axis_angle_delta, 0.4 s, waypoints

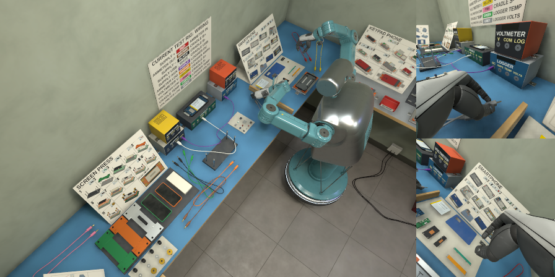R 469 -309 221, 0 4 -100, 100 -7 0, 11, tips 15 28 124, 15 65 125, 6 44 75. L 622 29 40, 57 -30 -77, -47 -88 0, 0, tips 16 -35 124, 16 -57 125, 6 -44 64. Base. Camera 243 1246 1474, 27 -46 -85, -86 -51 -1

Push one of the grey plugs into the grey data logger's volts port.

right position: 0.0 0.0 0.0; gripper: 1.1; thumb: 0.0 -0.1 0.0; index: -0.1 0.0 0.0; middle: 0.0 0.0 0.0
left position: 6.3 -0.2 0.7; rotation: 0.01 -0.02 1.00 14.2; gripper: 0.0; thumb: 0.1 -1.0 -0.3; index: 0.2 1.1 -0.4; middle: 0.0 -0.1 -0.1
base: 0.0 0.0 0.0
